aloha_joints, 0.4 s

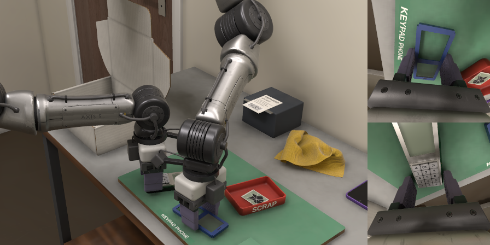R joints 17 22 -68 100 24 -87 2, 298 -64 35, 0 -2 -100, 90 -44 0, 52. L joints 40 0 -78 59 41 -73 -112, 453 -52 28, 0 0 -100, -12 99 0, 48. Torso joints 539. Base. Camera 1031 -547 680, -68 53 -50, 62 79 0
[0.701, 0.006, -1.369, 1.036, 0.717, -1.281, -1.956, 0.51, 0.298, 0.391, -1.188, 1.747, 0.417, -1.518, 0.036, 0.56, 0.539, 0.000, 0.000, 0.000]

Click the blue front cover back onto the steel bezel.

[0.720, 0.040, -1.358, 1.143, 0.726, -1.354, -1.920, 0.09, 0.303, 0.399, -1.182, 1.786, 0.426, -1.552, 0.044, 0.56, 0.539, 0.000, 0.000, 0.000]
